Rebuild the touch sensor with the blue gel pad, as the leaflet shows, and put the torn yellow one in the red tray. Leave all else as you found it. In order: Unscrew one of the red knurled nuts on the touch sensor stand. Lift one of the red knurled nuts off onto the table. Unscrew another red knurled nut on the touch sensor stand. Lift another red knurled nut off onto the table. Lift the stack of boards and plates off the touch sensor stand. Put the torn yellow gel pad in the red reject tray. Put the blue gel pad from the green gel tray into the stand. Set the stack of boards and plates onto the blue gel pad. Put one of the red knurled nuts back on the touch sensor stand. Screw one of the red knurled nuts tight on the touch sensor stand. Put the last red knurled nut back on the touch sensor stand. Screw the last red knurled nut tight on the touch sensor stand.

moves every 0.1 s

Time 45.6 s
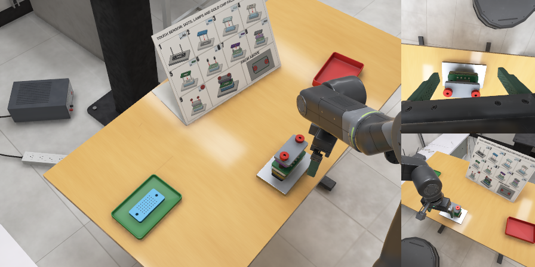C554 R580736404500600500448500415110e583618332

R500499499
B501496498
B505486492
B510473484
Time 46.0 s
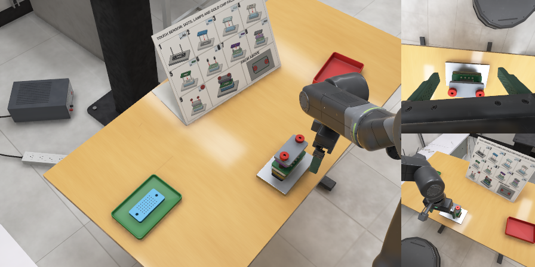C554 R582735408500600500446500416110e584618335

B513460477
B516451473
B518447470
B518446469
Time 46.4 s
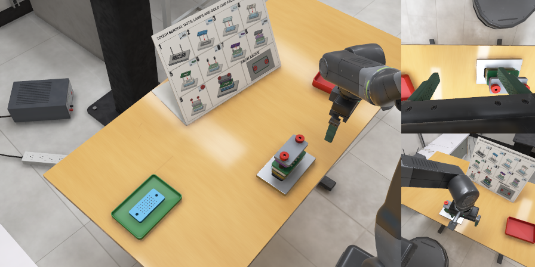C554 R597736430500600500440500420110e593618358

B517448470
B515453473
B512463478
B508475486
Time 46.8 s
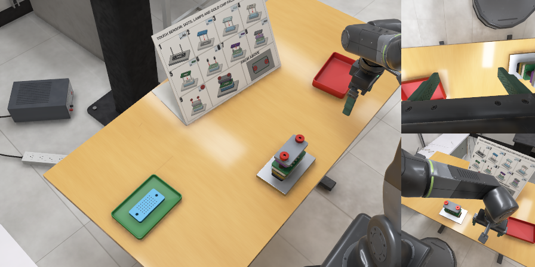C554 R615736453500600500433500425110e605618380

B503489494
hold
hold
hold
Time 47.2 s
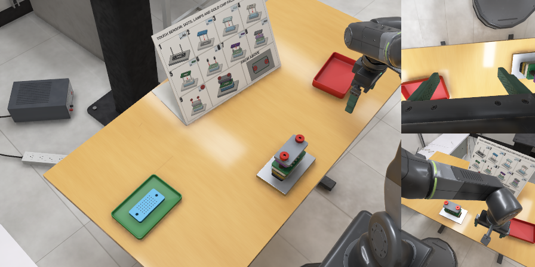C554 R616736453500600500433500426110e606618382

hold
hold
hold
R495500496500508500460
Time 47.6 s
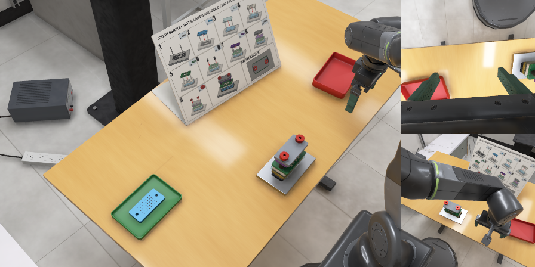C554 R616736454500600500433500426110e606618383

R490500493500518500460
R484500489500531500460
R478501485500542500460
R474501483500548500460
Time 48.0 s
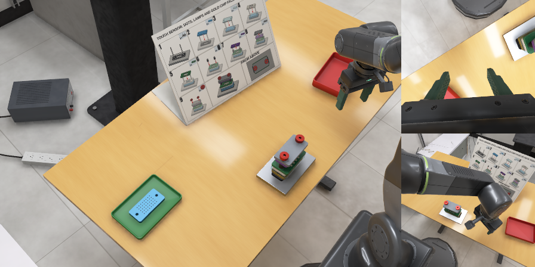C554 R610736450500600500407500463070e604617379

R473501482500550500470
R473501482500551500500
R473501482500551500500
R473502483500552500500
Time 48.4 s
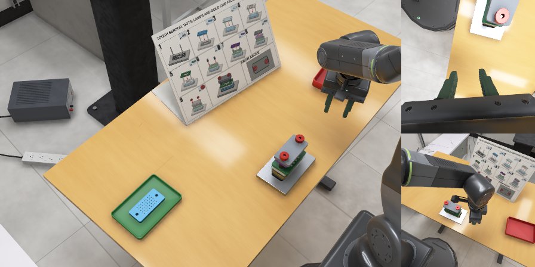C554 R596737441500600500412500548040e600616374

R473501483500552500500
R474501482500551500500
R474501482501551501500
R473502483501552501500
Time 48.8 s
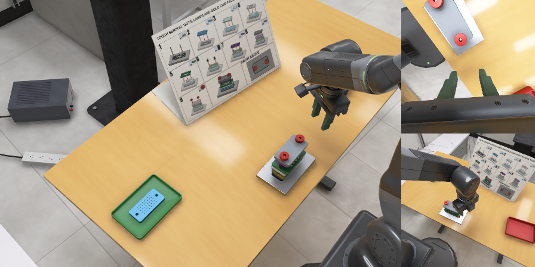C554 R584738434500600501472500596040e597615369

R473502483500552501500
R475502483500549500500
R477502485500545500500
R484506490500531501500
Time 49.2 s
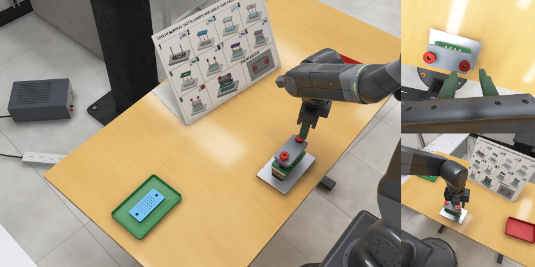C554 R573739428500600500541499591040e594614366

R492510494500517501500
R497507497
R500502499500502500500
hold
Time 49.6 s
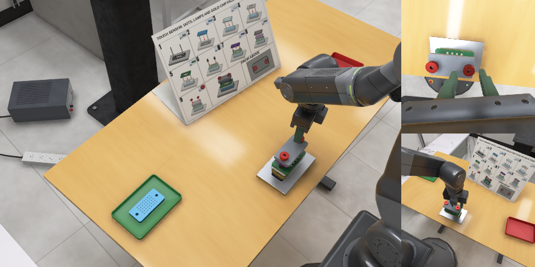C554 R572742427500600500551500586040e592615367

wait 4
R500499499
hold
hold
R501506500
R501512500
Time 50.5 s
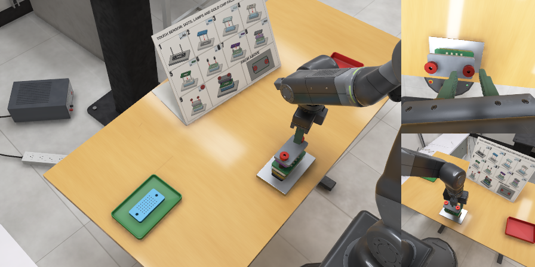C554 R572744427500600500550500586040e592615368

R501514500
R500512499
R500506499
hold
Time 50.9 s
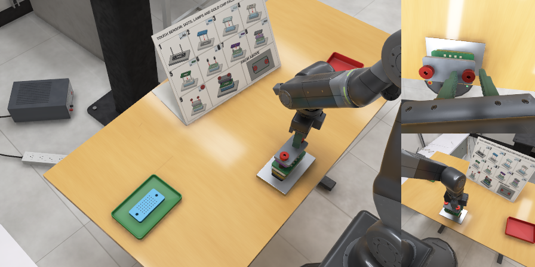C554 R572748427500600500550500586040e589617372

R501500499
hold
R500500499500500500478
R500499500
hold
